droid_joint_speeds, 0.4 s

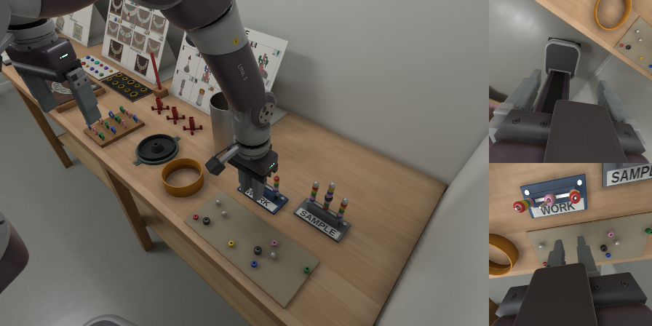R joints 25 47 31 77 0 24 -7, 446 -373 95, 1 -1 -100, -32 -95 0, 24. L joints -40 24 7 110 0 39 40, 346 -53 293, 0 0 -100, 0 -100 0, 94. Torso joints 870. Base. Camera 50 -518 592, 66 27 -70, 37 -93 -1

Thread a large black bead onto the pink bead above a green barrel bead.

[0.41, -0.06, 0.23, 0.22, 0.01, -0.39, -0.57, 0.74, 0.01, 0.00, 0.00, 0.01, 0.00, 0.00, -0.01, 0.00, 0.000, 0.000, 0.000, 0.000]
